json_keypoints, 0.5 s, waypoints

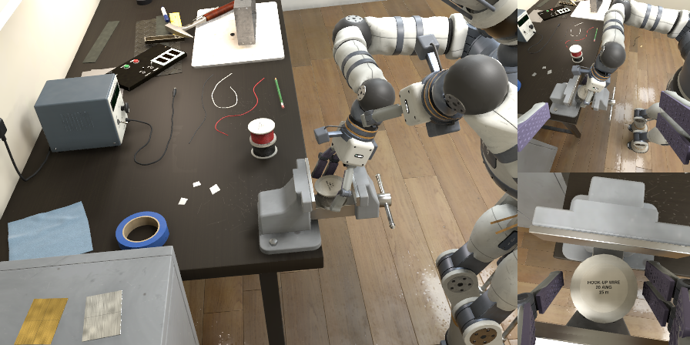R 424 46 839, 42 6 -91, 14 -99 0, 95. L 322 223 1137, 12 -77 -63, -98 -17 3, 120. Camera 527 970 1639, 3 -78 -62, -99 4 -10
{"right": {"points": [374.1, 38.9, 948.2, 416.2, 103.0, 839.4, 431.8, -11.2, 839.2]}, "left": {"points": [307.4, 315.4, 1212.5, 252.6, 211.0, 1139.1, 390.4, 235.4, 1135.0]}}

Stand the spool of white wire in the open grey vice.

{"right": {"points": [367.4, 34.6, 1023.4, 409.5, 98.7, 914.5, 425.1, -15.5, 914.4]}}
